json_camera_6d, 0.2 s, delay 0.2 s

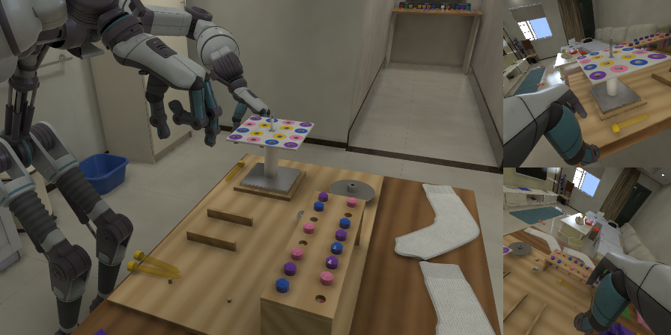R -111 -60 671, 5 85 52, 92 16 -36, 46, tips 21 12 153, 22 103 155, 9 54 93. L -6 -88 1264, -12 98 15, -92 -17 34, 42, tips 21 -15 153, 21 -101 154, 8 -54 93. Base. Camera 571, -1 -89 -45
{"right": {"position": [-0.111, -0.060, 0.671], "rotation": [0.389, -0.495, 0.777, 0.920, 0.164, -0.356], "gripper": 0.046, "thumb": [0.021, 0.012, 0.153], "index": [0.022, 0.103, 0.155], "middle": [0.009, 0.054, 0.093]}, "left": {"position": [-0.006, -0.088, 1.264], "rotation": [-0.361, 0.098, -0.927, -0.925, -0.167, 0.343], "gripper": 0.042, "thumb": [0.021, -0.015, 0.153], "index": [0.021, -0.101, 0.154], "middle": [0.008, -0.054, 0.093]}, "base": [0.000, 0.000, 0.000]}

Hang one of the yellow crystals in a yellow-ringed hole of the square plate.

{"right": {"position": [-0.125, -0.036, 0.572], "rotation": [0.206, -0.456, 0.866, 0.978, 0.084, -0.189], "gripper": 0.045, "thumb": [0.021, 0.013, 0.153], "index": [0.021, 0.103, 0.155], "middle": [0.009, 0.054, 0.093]}, "left": {"position": [-0.007, -0.073, 1.272], "rotation": [-0.361, 0.099, -0.927, -0.925, -0.165, 0.343], "gripper": 0.043, "thumb": [0.021, -0.014, 0.153], "index": [0.021, -0.101, 0.154], "middle": [0.008, -0.054, 0.092]}, "base": [0.000, 0.000, 0.000]}
